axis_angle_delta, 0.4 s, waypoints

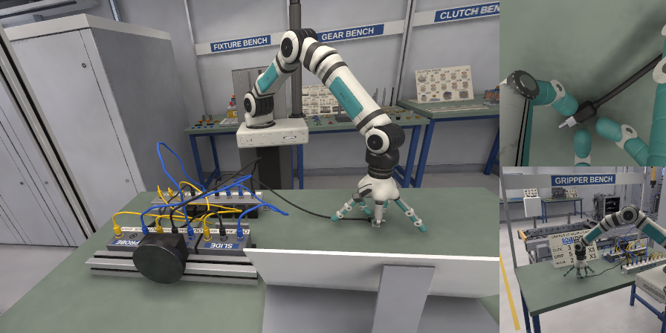R 567 353 13, 0 0 -100, -97 25 0, 28, tips 0 -22 132, 110 -36 132, 13 18 132, -13 18 132, -112 -36 130. Base. Camera 1152 87 473, -90 -14 -41, -10 99 -11

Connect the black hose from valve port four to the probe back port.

position: -0.1 -0.1 -1.4; rotation: -0.01 0.00 1.00 1.4; gripper: 3.0; thumb: 0.0 -0.2 0.1; index: 0.3 0.0 -0.3; middle: 0.1 0.1 0.1; ring: -0.1 0.1 0.1; little: -0.1 0.0 -0.1
base: 0.0 0.0 0.0
